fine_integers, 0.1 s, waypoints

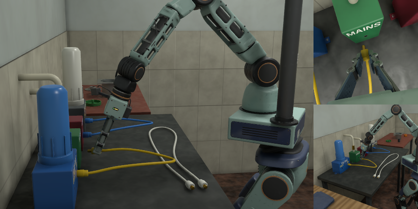R 459 423 907, 34 20 -92, 51 -86 0, 19. Base. Camera -274 1444 1345, 44 -87 -23, -89 -45 1
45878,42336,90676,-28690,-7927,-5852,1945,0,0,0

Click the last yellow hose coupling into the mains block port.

46647,41269,90476,-28334,-8769,-5779,0,60,-54,-1
